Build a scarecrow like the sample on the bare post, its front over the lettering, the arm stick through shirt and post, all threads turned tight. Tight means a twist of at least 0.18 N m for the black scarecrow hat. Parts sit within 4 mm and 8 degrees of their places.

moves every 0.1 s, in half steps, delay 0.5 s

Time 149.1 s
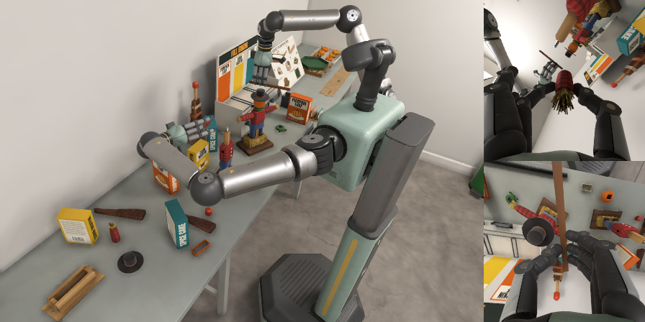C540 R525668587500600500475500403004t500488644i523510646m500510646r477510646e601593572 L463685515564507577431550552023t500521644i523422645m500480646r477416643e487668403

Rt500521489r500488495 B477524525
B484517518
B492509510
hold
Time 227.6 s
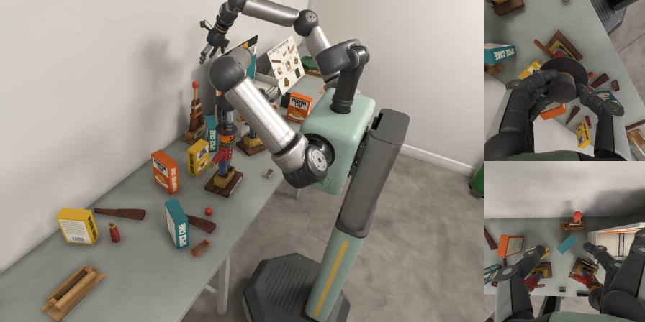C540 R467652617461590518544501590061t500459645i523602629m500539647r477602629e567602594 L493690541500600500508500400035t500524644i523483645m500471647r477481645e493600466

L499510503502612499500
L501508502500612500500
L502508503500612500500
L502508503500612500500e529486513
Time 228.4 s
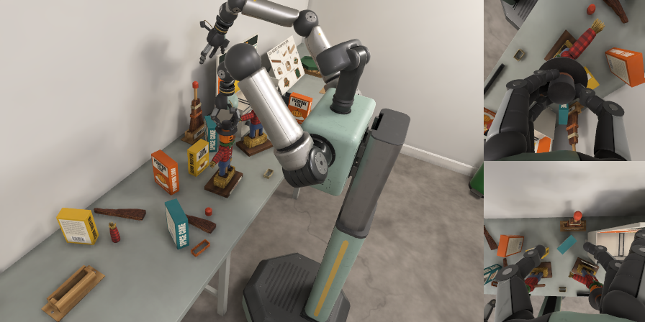C540 R467652617461591518545501590061t500459645i523602629m500539647r477602629e567602594 L492691542500600500400500500034t500523643i523484644m500471647r477482645e504591468

L506508499502612499500e499504505
L506508499502612499500t500480494m500521495r500507498e497504506
L505508497499612498500e497506506
L505508497499612498500e498504508
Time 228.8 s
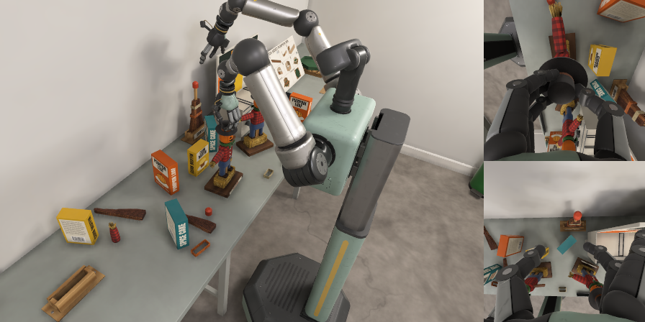C540 R467652617461590518545502590061t500459645i523602629m500539647r477602629e567602594 L492691542500600500432500573034t500523643i523484645m500470647r477482645e508590469

L504508495500612500500e497504506
L504508495500612500500e493506504
L503510494500612500500t500482494e498506504
L501510495500612500500e500504504
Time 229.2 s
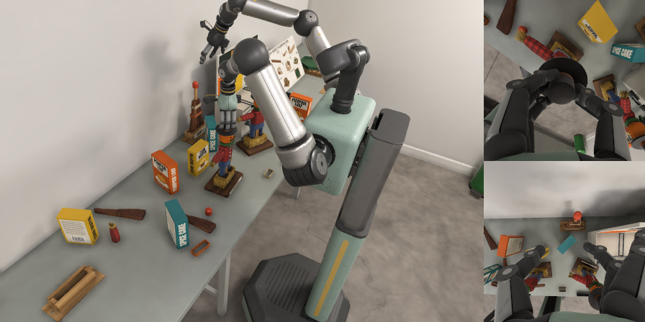C540 R467652617461590518545502590061t500459645i523602629m500539647r477602629e567602594 L493691543500600500518500598034t500522643i523483645m500470647r477482645e508589469

L501508495500610500500t500487496i500504499m500515497r500505498e495504503
L499504494499612498500t500495499i500501500m500505500r500502500e503498505
L499500494499606498500t500501500i500499500m500499500r500499500
L500500496500566500500
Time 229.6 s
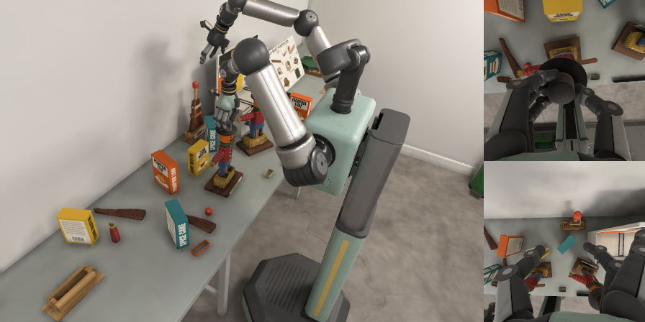C540 R467652617461590518545502590061t500459645i523602629m500539647r477602629e567602594 L494691543500600500579500562034t500522644i523483645m500470647r477481645e508589469

L501500497i500499500m500499500r500499500
Lt500500499i500498500m500499500r500499500
Lt500502500i500496500m500497500r500496500
Lt500507500i500488501m500494500r500489500
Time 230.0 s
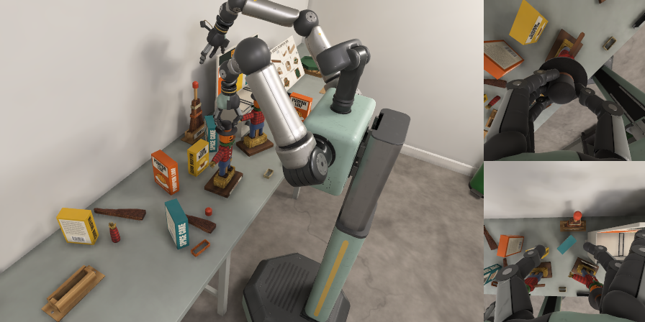C540 R467652617461591518545501590061t500459645i523602629m500539647r477602629e567602594 L494691542500600500599500486037t500524644i523483645m500469647r477481646e510588468

Lt500510500i500486501r500485500
Lt500510501r500490501
Lt500505501i500494501m500500499
L502496496500472500500
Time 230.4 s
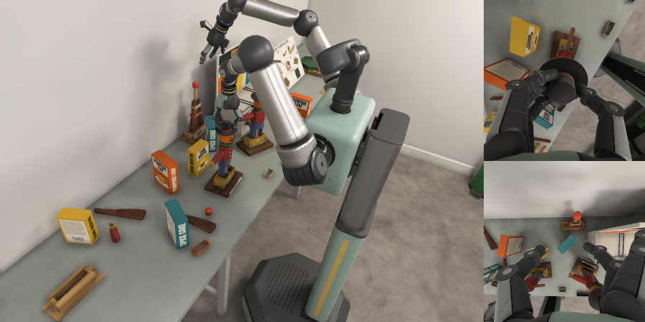C540 R467652617461591518545502590061t500459645i523602629m500539647r477602629e567602594 L494691542500600500597500476040t500526644i523481645m500468647r477479646e511587469

L502492496501426502500m500503499
L501494497501396502500m500503500
L501496497500388500500
L502498499500388500500
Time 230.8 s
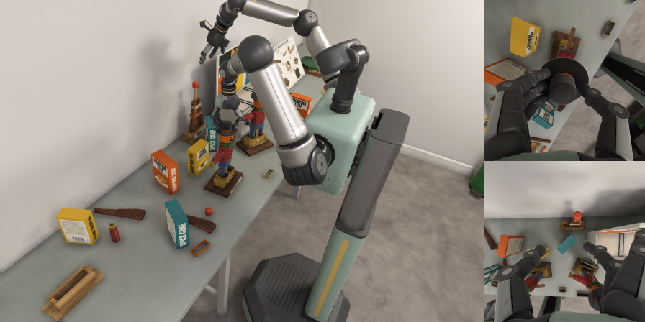C540 R467652617461591518545502590061t500459645i523602629m500539647r477602629e567602594 L494691542500600500597500476054t500535645i523468646m500463647r477467646e511587469

L501500502498388501500
L500500500498386501500
L500500500500388500500
L499498498500388500500e477524504
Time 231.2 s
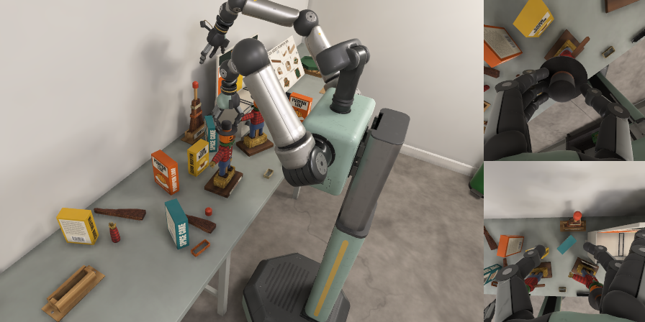C540 R467652617461590518545502590061t500459645i523602629m500539647r477602629e567602594 L494690542500600500586500551051t500535645i523467647m500466646r477466647e505590467

L499498498500388500500
L499500498498388501500
L498500497498388501500
L498500497499388503500
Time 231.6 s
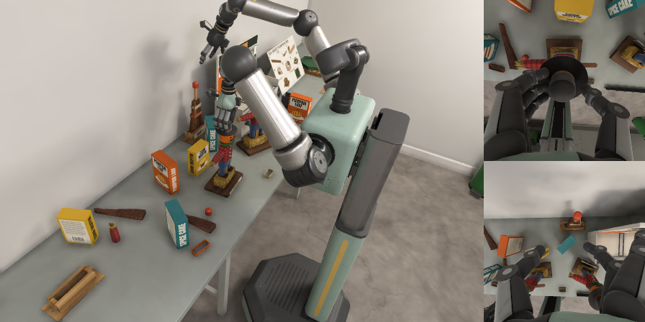C540 R467652617461590518545502590061t500459645i523602629m500539647r477602629e567602594 L493690543500600500518500598050t500535645i523467647m500467646r477467647e499596467

L498500497501386502500e488514503
L500498496500386500500e497504502
L501498495500388500500e502498503
L501498495500386500500e498502504
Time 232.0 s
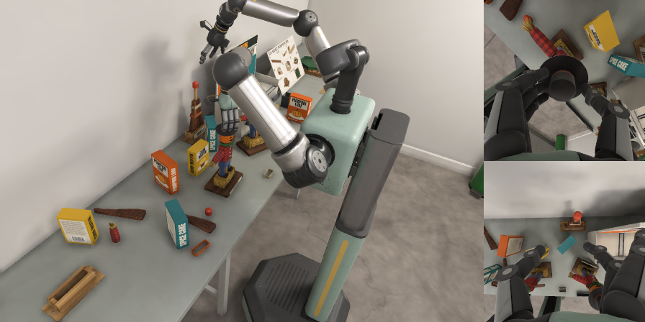C540 R467652617461590518545502590061t500459645i523602629m500539647r477602629e567602594 L493690542500600500447500585050t500535645i523467647m500467646r477467647e494601468

L500498496500386500500e499502503
L499500494500388500500e498504501
L500500493498388501500e501500502
L503498494498388501500e497504502
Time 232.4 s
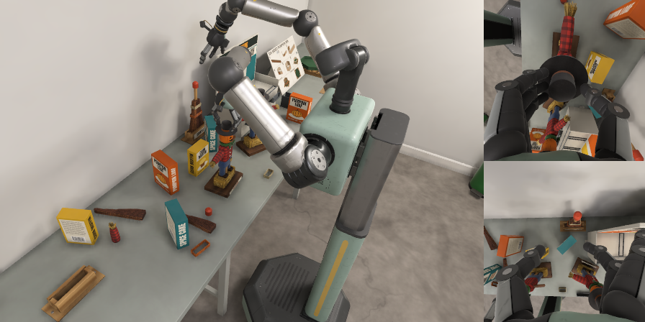C540 R467652617461591518545501590061t500459645i523602629m500539647r477602629e567602594 L492690542500600500402500517050t500535645i523467647m500467646r477467647e492602467

L504498495501386502500e500500500
L504500495501386502500
L504498495500388500500e498502501
L504500495500386500500t500496500i500504500m500504500r500504500e499502503
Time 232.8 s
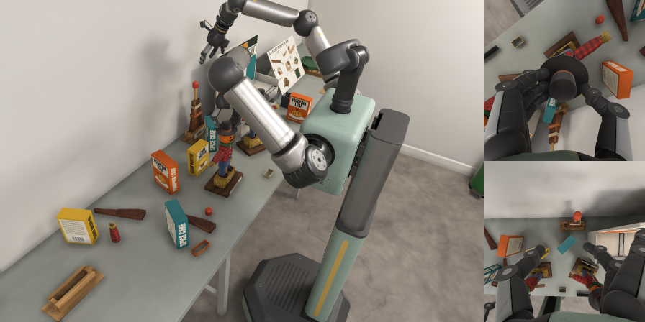C540 R467652617461591518545501590061t500459645i523602629m500539647r477602629e567602594 L492690541500600500429500430050t500535645i523467647m500467646r477467647e492602467

L504498495500386500500t500493500i500507500m500507500r500507500e504498502
L503498498500418500500t500489500i500510500m500510500r500510500
L502498496500462500500t500499500i500499500m500501500r500500499
L502500496t500495498i500500499m500502499r500501499
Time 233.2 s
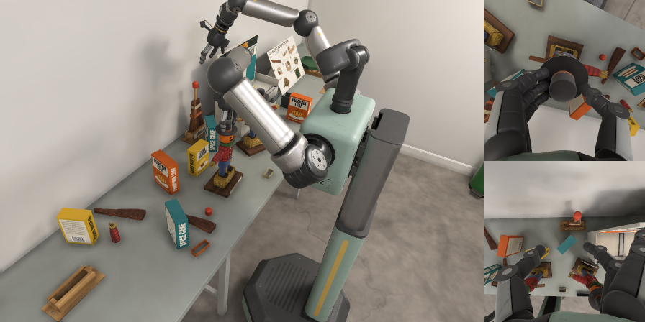C540 R467652617461590518545502590061t500459645i523602629m500539647r477602629e567602594 L493690541500600500495500400050t500535645i523467647m500467646r477467647e491603466

Lt500489496i500503498m500506498r500503498
Lt500479492i500510497m500512497r500510498
Lr500509498
L499502498500530500500t500480493i500510498m500517496r500510498
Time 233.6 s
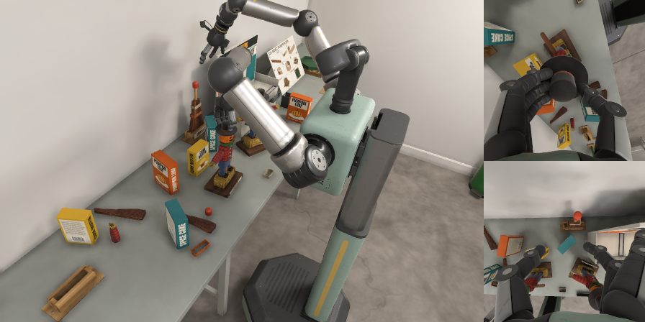C540 R467652617461591518545502590061t500459645i523602629m500539647r477602629e567602594 L493690541500600500552500414039t500528645i523475647m500471647r477474647e491603466

L499510498500574500500i500508499m500521496r500508499e511488503
L499514498500604500500t500481493m500521495e518482503
L497512499500614500500i500505499e519482505
L497512499499616498500r500505499e520484507
